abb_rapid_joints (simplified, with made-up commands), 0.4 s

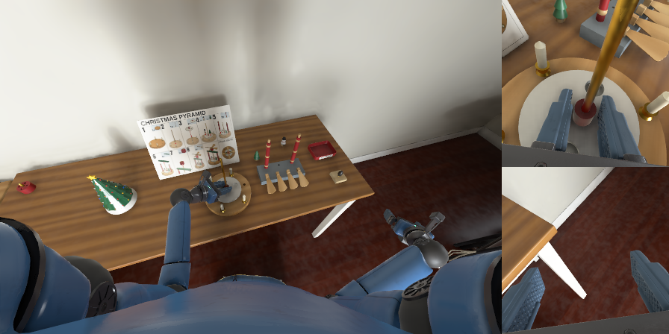R joints 60 -6 111 27 -63 144, 393 -567 113, 68 -35 -64, -45 -89 0, 94. L joints 10 -5 100 50 -67 114, 524 138 76, 57 -61 -55, -73 -68 0, 30. Torso joints 750. Base. Head 3 54. Camera 103 4 826, 58 3 -81, 5 -100 0
T_ROB_R: MoveAbsJ [59.5,-5.6,110.8,27.5,-63.1,144.3], v10, fine, tool0;
T_ROB_R: g_MoveTo 94.0;
T_ROB_L: MoveAbsJ [10.4,-5.3,100.1,50.2,-66.5,113.6], v10, fine, tool0;
T_ROB_L: g_MoveTo 30.1;
Set_torso [750.1];
Set_base [0.0,0.0,0.0];
Set_head [3.0,54.4];

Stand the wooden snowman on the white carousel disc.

T_ROB_R: MoveAbsJ [59.6,-5.7,110.9,27.6,-63.1,144.2], v10, fine, tool0;
T_ROB_L: MoveAbsJ [12.1,-6.3,102.6,50.3,-68.7,113.7], v30, fine, tool0;
T_ROB_L: g_MoveTo 33.3;
Set_base [0.1,0.0,0.0];
